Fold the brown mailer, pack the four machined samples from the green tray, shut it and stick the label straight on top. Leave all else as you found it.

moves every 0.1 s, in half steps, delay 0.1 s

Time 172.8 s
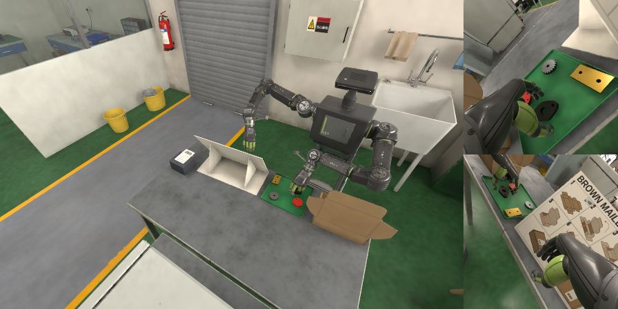C544 R524731510501600500495500400029t515525624i520569625m504569625r488569622l472571609e556672600 L584753441500600499569501572063t515493625i523415626m506415625r490460566l478461560e659694408

Lt500500499m500501500l501500500
Lt500497500i500502500m500502500
Lt500499500i501500500m500499500
L503496501i500499500
Lt500501500i500499500
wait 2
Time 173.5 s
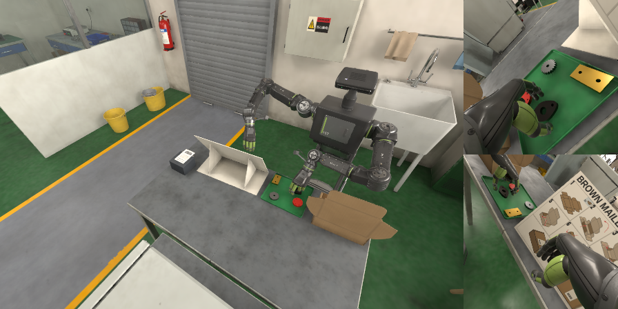C544 R524731510500600500495500400029t515525624i520569625m504569625r488569622l472571609e556672600 L584753441499600499569501572060t515491624i524415626m506416625r490460566l479461560e659694408

L503500501
L503504501
L503508501
L503508501
L503508501
L503498501
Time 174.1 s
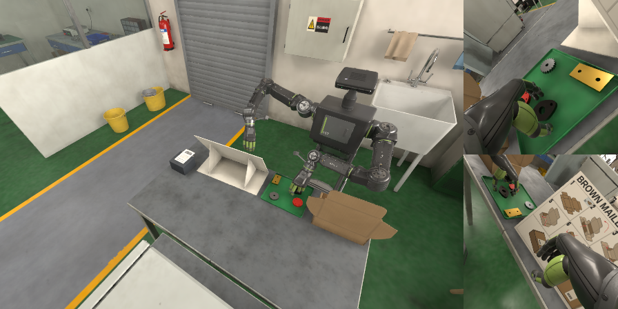C544 R525731510500600500495500400029t515525624i520569625m504569625r488569622l472571609e556672600 L584754441499600499569501572061t515491624i524415626m506416625r490460566l479461560e659695408

hold
L502498499
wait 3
Lt500495500i500504500m500505500
hold
Lt500495500i500504500m500505500
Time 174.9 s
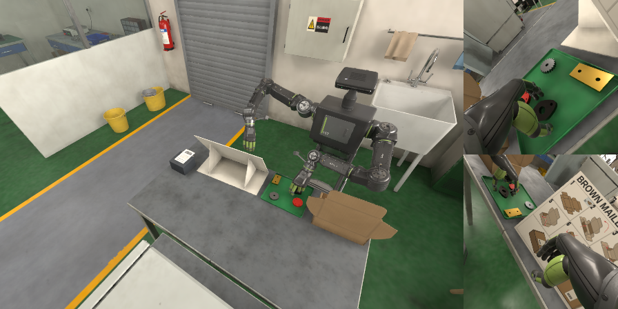C544 R524731510500600500495500400029t515525624i520569625m504569625r488569622l472571609e556672600 L584754441500600499569501572059t515491624i524416626m506417625r490460566l479461560e659695408

Lt500495500i500505500m500505500
Lt500496500i500505500m500505500
Lt500496500i500505500m500505500
Lt500496500i500506500m500505500
Lt500496500i500506500m500505500
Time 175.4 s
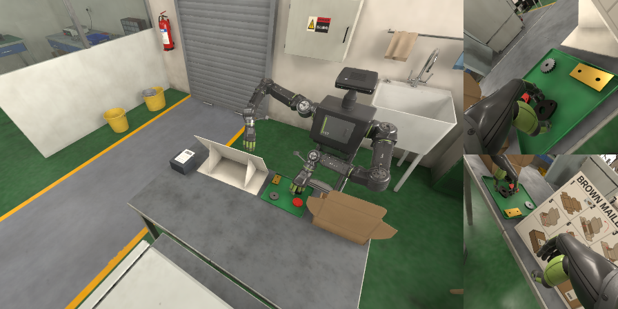C544 R524731510500600500495500400029t515525624i520569625m504569625r488569622l472571609e556672600 L584754441500600499569501572045t515485624i524424626m506425625r490460566l479461560e659695408

Lt500496500i500506500m500501500
Lt499500500i500506500
Lt500497499i500502499m500503499
Lt501487498i499506498m500508498r500500498l500500498
Lt502479496i499508498m500510497r500500497l500500497
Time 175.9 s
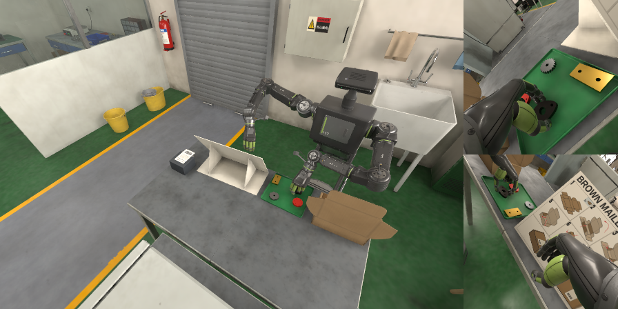C544 R524731510500600500495500400029t515525624i520569625m504569625r488569622l472571609e556672600 L584754441500600499569501572039t515484624i524430626m506428625r490460566l479461560e659695408

hold
Li499509498m500509497r500500497l501500497
Lt501480496i499510498m500510497r500500497
Ll501499498
Lt502479496r500500497l500500498
